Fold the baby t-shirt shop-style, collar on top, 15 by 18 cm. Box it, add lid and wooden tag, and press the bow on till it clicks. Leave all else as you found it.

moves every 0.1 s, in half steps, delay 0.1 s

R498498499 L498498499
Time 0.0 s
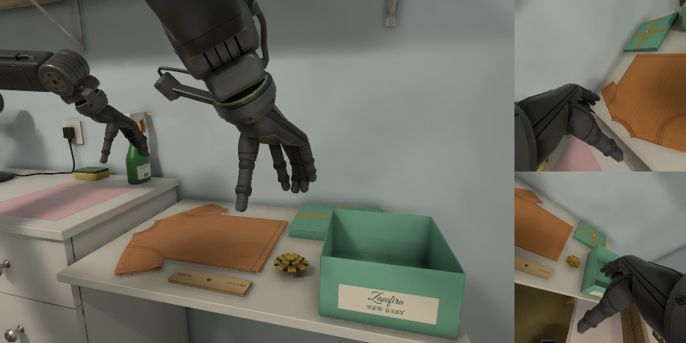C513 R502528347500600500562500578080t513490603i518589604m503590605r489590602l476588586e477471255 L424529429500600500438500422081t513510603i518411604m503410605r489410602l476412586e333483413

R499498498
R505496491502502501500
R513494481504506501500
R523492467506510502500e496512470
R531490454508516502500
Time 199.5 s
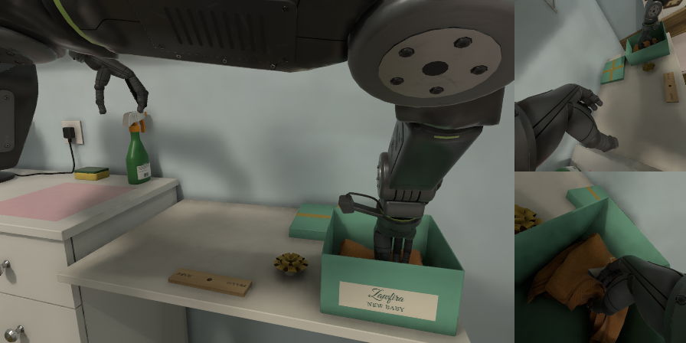C513 R552574375495599484529517594031t513519604i517563605m504563605r490557602l477559591e526486302 L429503420500600500408500462059t512497605i518425606m503425605r489424603l477423591e337460442

Rm500499500
hold
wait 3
R494498490502500499500
R492496483507500498500t500499500r500501500l500502500
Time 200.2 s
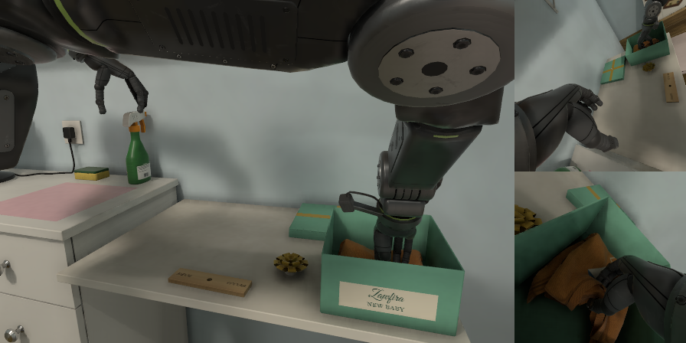C513 R552574375495599484529516594031t513519604i517563605m504563605r490557602l477558591e525486301 L429503420500600500408500462059t512497605i518425606m503425605r489424603l477423591e337460442

R493496481509500496500t500494500i500504500m500504500r500508500l500507500
R494496484511500497500t500496500i500501500m500501500r500507500
R493498488511500497500t500491500i500507500m500507500r500511500l500509500
R493500488511500497500t500497500i500502500m500502500r500504500l500504500
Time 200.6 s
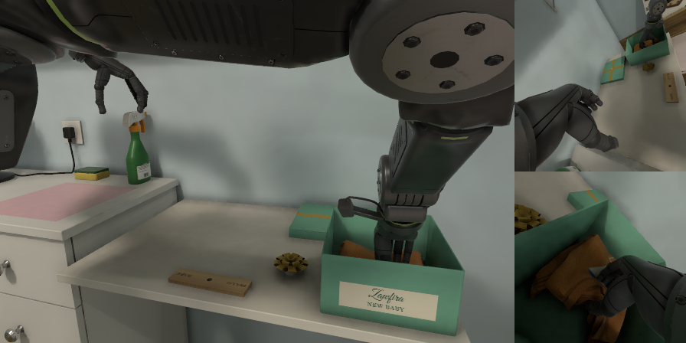C513 R551573373497599489530511595037t513515604i517565605m504565605r490564602l477565592e525486298 L429503420500600500408500462059t512497605i518425606m503425605r489424603l477423591e337460442

R494498490509500496500t500493500i500506500m500506500r500507500l500508500
R496492493507500498500t500490500i500509500m500509500r500510500l500510499
R497484495507500498500t500485500i500514500m500515500r500515500l500513497
R497480497t500495501i500504501m500501500r500501500l501500500
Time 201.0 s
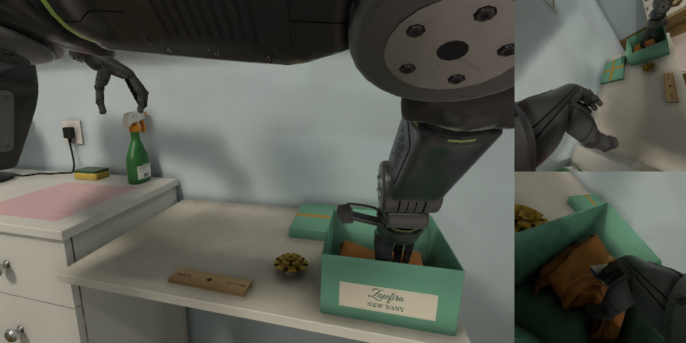C513 R551573371499600495530505595060t512503605i517576606m504576606r490577603l477578591e524485294 L429503420500600500408500462059t512497605i518425606m503425605r489424603l477423591e337460442

R498476499507500498500t500498500i500501500m500501500r500501499l500501500
R498474501t500496500i500503500m500504500r500504499l500504498
R498480501t500492499i500508499m500510500r500510500l499510496
hold
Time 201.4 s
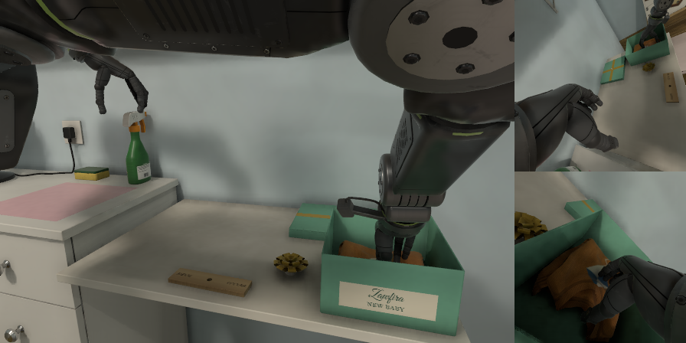C513 R551569372500600498530502595073t512496605i517582606m504581606r490582602l477581590e523484292 L429503420500600500408500462059t512497605i518425606m503425605r489424603l477423591e337460442

Rr500504500
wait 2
Rt500502501i500499501r500498500l500498501
R497496497498500501500t500507502i500497501m500499500r500495500l500496502
R497496497496500501500t500503500i500498500r500498500l500499501
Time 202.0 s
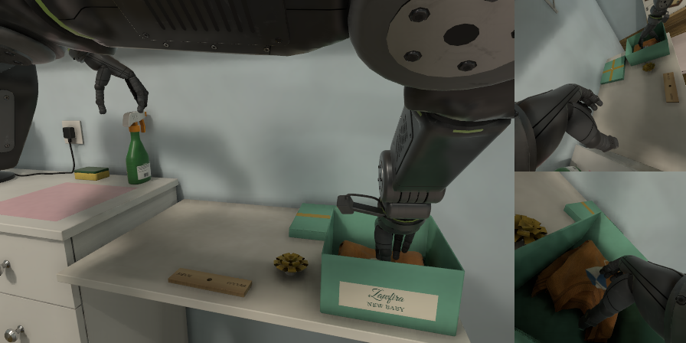C513 R551569372499600498530502595079t512493604i517585605m504585606r490585602l477585588e523484291 L429503420500600500408500462059t512497605i518425606m503425605r489424603l477423591e337460442

R495494497496500501500t500503500i500497500m500496500r500495500l500497501
R495496497496500501500t500501499i500498499r500496500l500497502
R495496497496500501500t500504500i500497500m500494500r500495500l500495502
R495496497496500501500t500506499i500496500r500495500
